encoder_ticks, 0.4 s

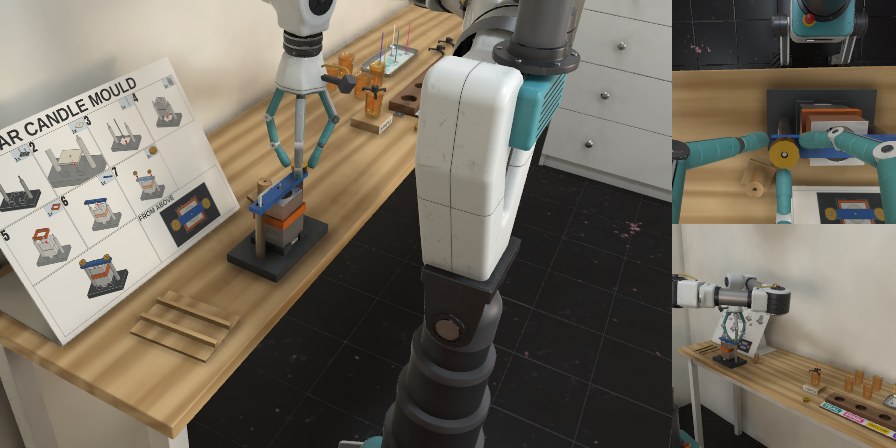R joints 86 53 -80 127 -90 96 -166, 359 -145 139, 0 0 -100, 51 86 0, 34, tips 0 -23 200, 20 12 199, -21 12 200. Torso joints 329. Base. Camera -131 678 718, 36 -72 -59, -87 -49 6
3029,2650,1141,3496,1020,3146,163,34,0,-23,200,20,12,199,-21,12,200,329,0,0,2048

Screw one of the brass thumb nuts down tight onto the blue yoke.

3029,2650,1141,3496,1020,3146,163,9,0,-15,200,14,8,200,-13,7,200,329,0,0,2048
